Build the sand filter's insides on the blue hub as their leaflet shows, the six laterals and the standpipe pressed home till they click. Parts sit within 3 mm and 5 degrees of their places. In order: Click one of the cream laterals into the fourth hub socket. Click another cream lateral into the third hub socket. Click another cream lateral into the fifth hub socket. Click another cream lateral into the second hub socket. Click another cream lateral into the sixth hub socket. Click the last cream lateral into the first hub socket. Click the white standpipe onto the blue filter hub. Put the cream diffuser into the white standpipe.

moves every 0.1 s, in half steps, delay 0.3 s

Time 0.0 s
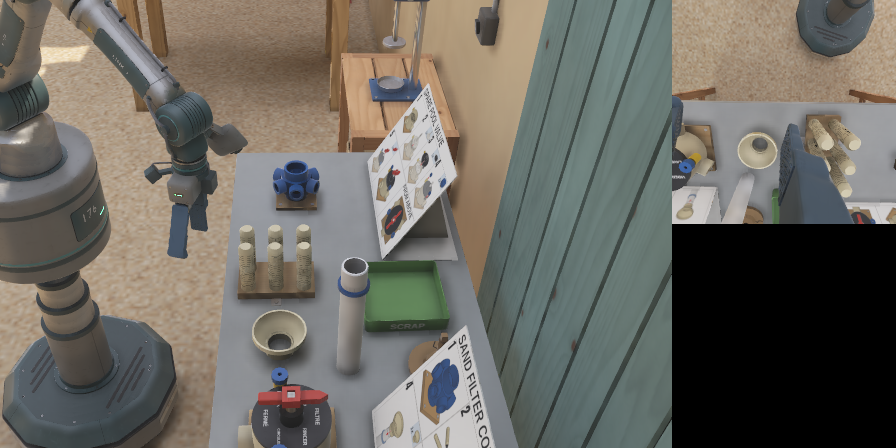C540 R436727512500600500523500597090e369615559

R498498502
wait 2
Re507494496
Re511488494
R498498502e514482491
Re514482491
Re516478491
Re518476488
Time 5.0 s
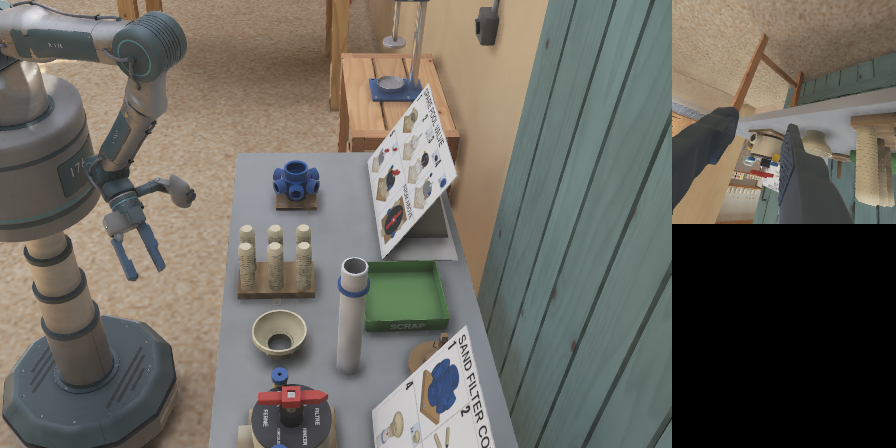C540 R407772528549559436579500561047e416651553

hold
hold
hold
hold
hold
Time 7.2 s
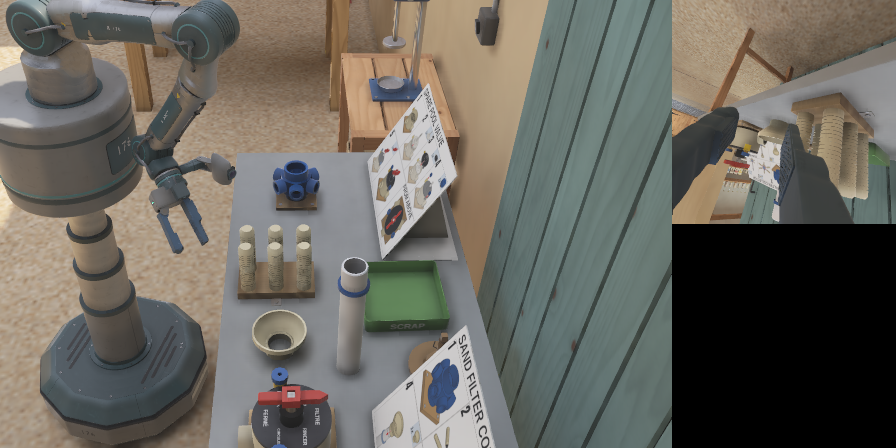C540 R433772556550558436579500561047e444651583

R498498498500500500500 B512520500
hold
R495498497
hold
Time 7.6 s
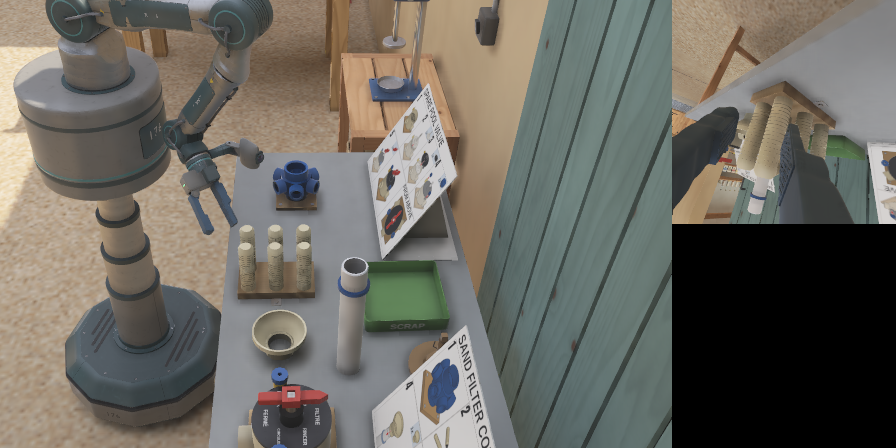C540 R446772570549558436579500561047e455651596

hold
hold
R512498487
R525500470
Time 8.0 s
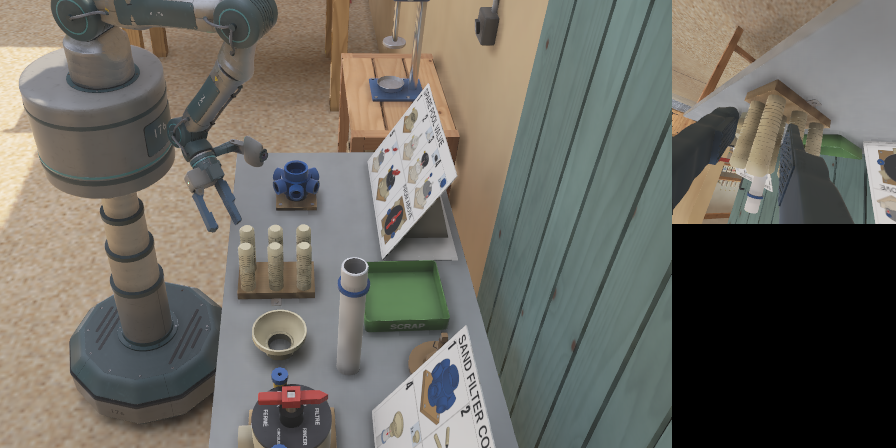C540 R446772570550558436579500561047e455651596

R543506450500498500500
R551512441
R547522439
R536528448
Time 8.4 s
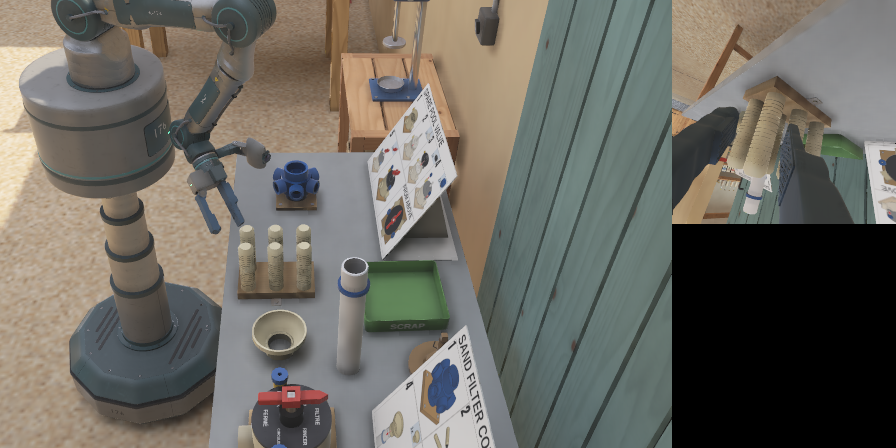C540 R450773566550558436579500561047e453649591

R523528461
R514520471
R505510485
hold
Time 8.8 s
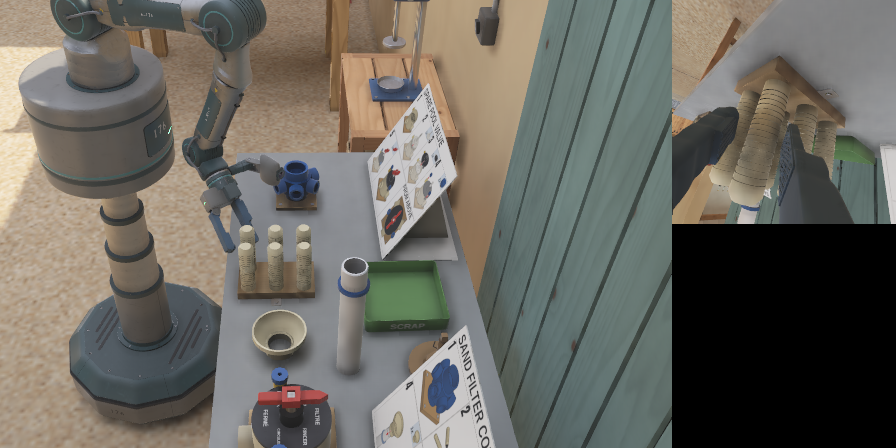C540 R459778554550558436579500562047e449650583

hold
R499498504500500500460
R498498502500500500460
R498498502500500500460
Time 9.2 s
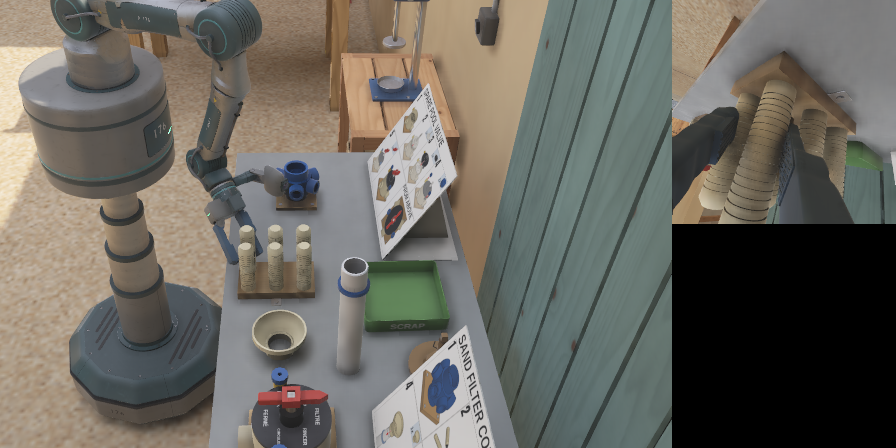C540 R460780551550558436579500562047e448651581

R498496502500500500460
R498496502500500500490
R498496502500500500490
R498494502500500500490
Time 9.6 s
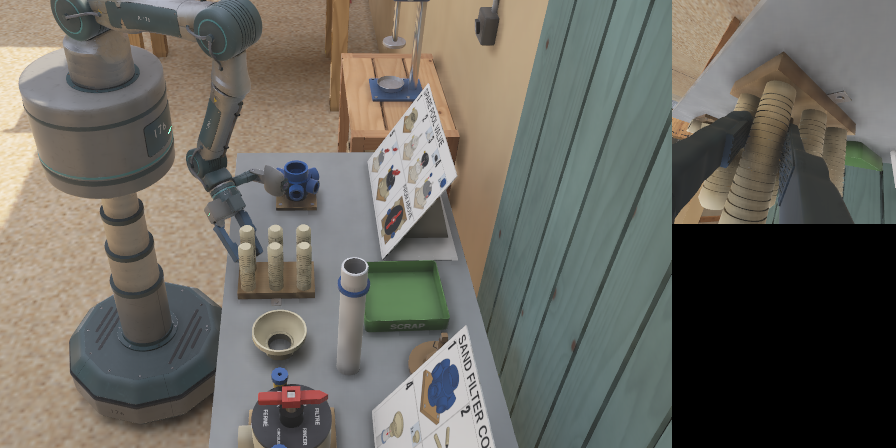C540 R460780551550559436579500562032e448651581

R498478502
R499458504500498500500
R494446520503490505500
R490448539505482513500
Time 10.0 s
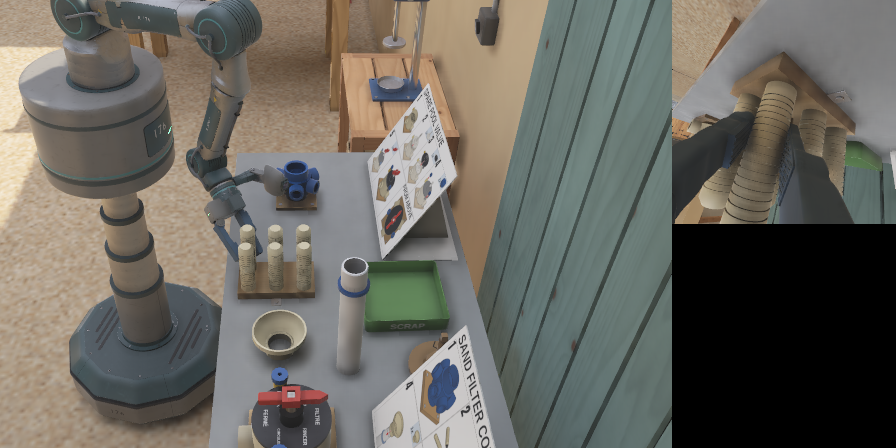C540 R460780551550559436579500562032e448649581

R493458555506476519500
R501470565508470521500
R508478568509466523500
R508482568509466523500
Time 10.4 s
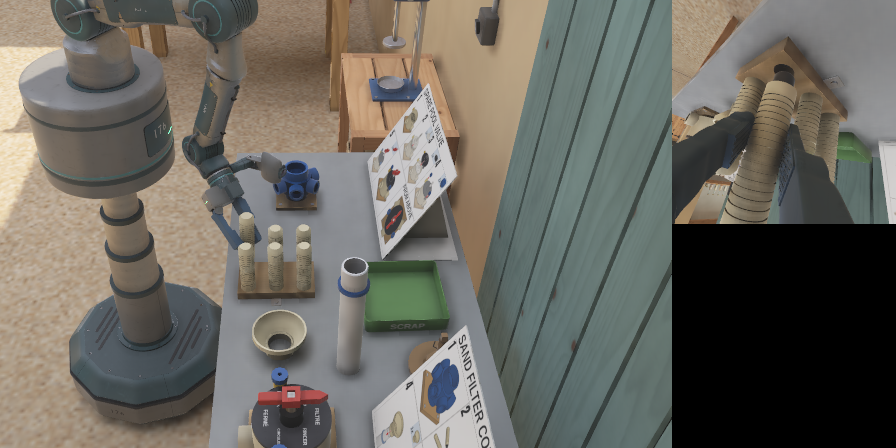C540 R459770556551563442573503568032e445636583

R508486568509466523500
R510488569508466521500
R510488567508466521500
R510488567508464521500
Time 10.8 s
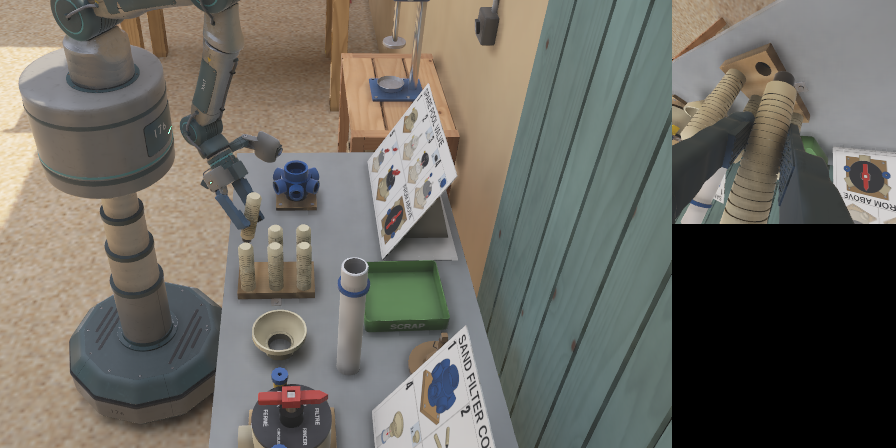C540 R461766569552574457555509583032e444625589

R510488567509464523500
R510488567507466523500
R510488567506466521500
R510488569506464521500
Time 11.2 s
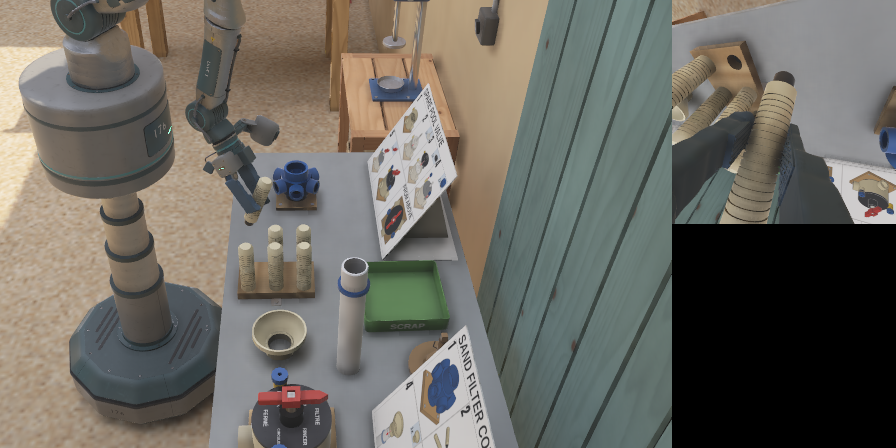C540 R463764583549583473532511594032e442616596

R508488568506464521500
R505488566504466522500
R503488567502466522500
R505488566502464522500
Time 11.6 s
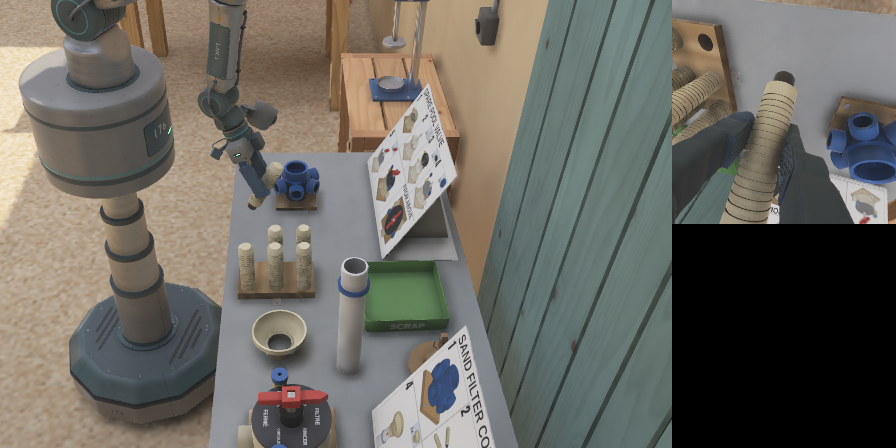C540 R465763596540591488507510599032e441608605

R505488566500464520500
R501490567500466520500
R501492567498466521500
R501492565494466522500
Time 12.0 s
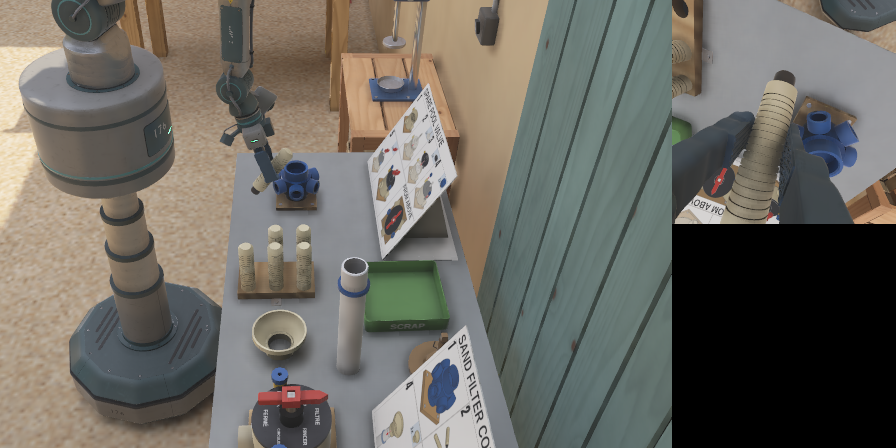C540 R466761609528596498481508598032e440603615

R501492563492466520500
R497494564492466520500
R494498562489466518500
R494500560487464517500
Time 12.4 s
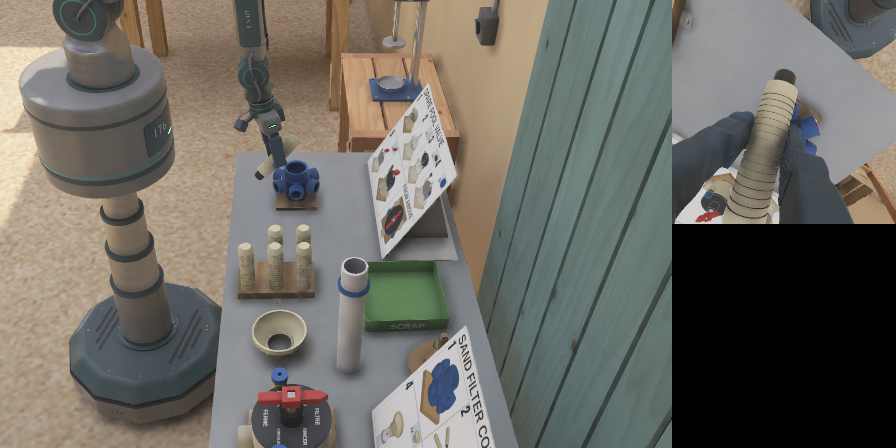C540 R467759623514599500457506590032e441601627

R498500558485464515500
R497502556485466515500
R497506554483468516500
R498508551482468514500
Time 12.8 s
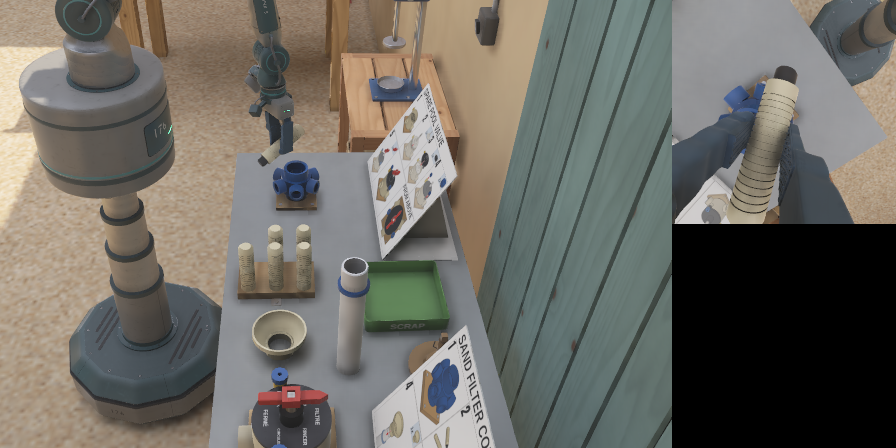C540 R468759635502600494436506576032e442603640

R500510549480466512500
R501512547480466512500
R503516542480466512500
R504520540482466510500
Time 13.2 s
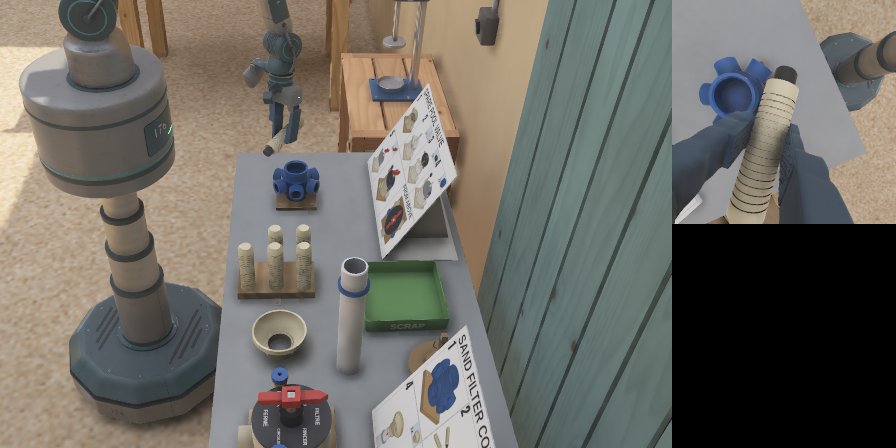C540 R468760646494598481419507559032e443607654

R505522536479466508500
R507526533479466508500
R510528531479466508500
R511532526479468508500
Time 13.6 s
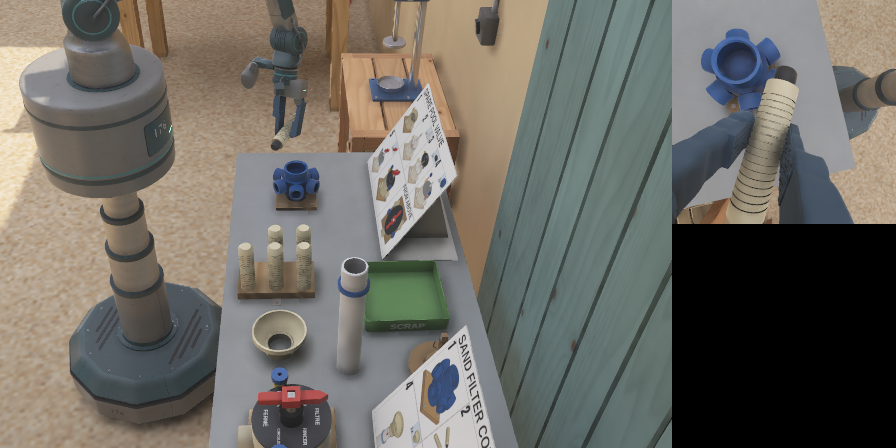C540 R469764655493594466407506537032e444615668

R511536522479468506500
R512538518481468506500
R511532512485472505500
R507524507489480504500
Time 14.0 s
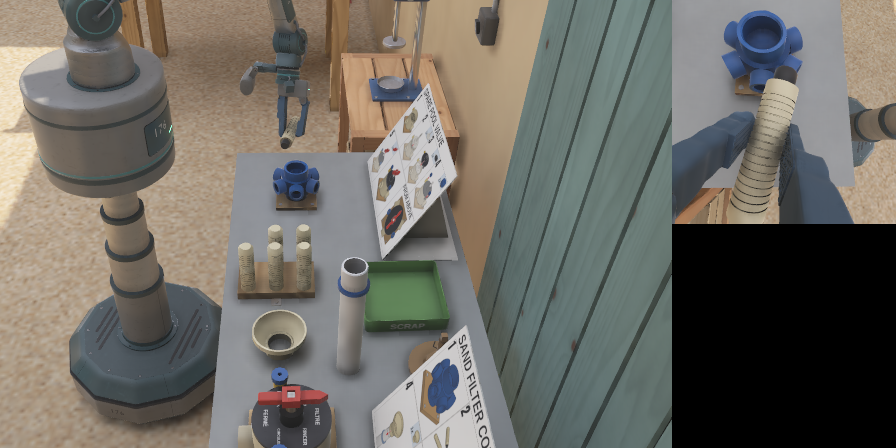C540 R471771661496587451401504514032e444627679

R502512502492488502500
hold
hold
hold
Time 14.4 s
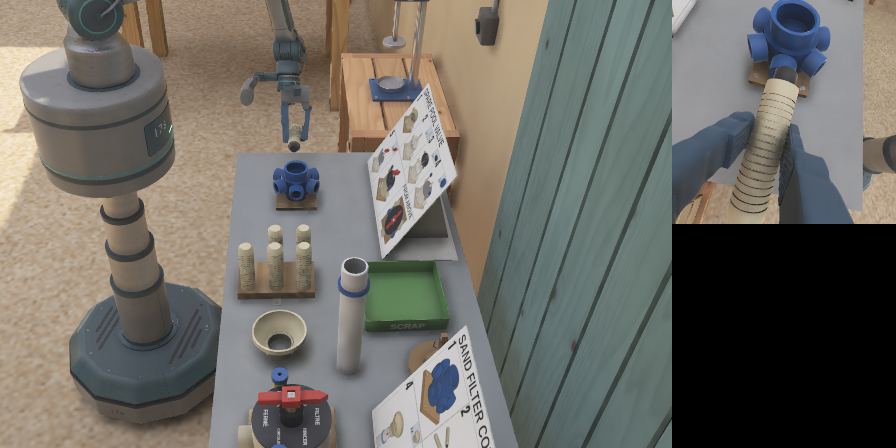C540 R474777663502581442400500496032e444635685

R498498498
hold
R497498496
hold
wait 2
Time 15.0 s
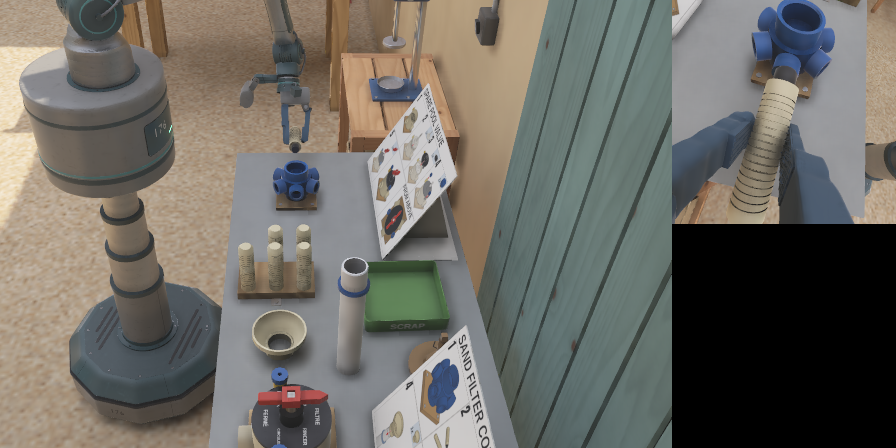C540 R474778663503581441400500495032e444636685

R498504498506500501500
R497510496513500502500
R498516492516500501500
R500518492518500500500
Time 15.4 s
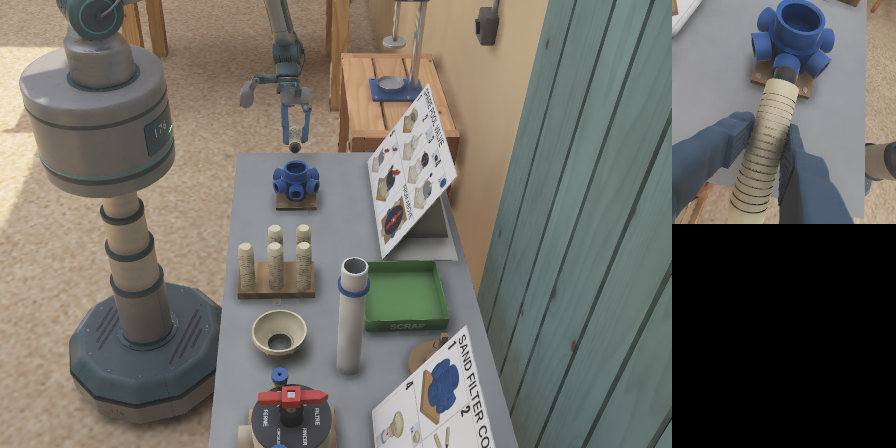C540 R474778663503581442400500495032e444635685

R500520492520500500500
R500518492518500500500
R500514488515500501500
R499508484508500500500
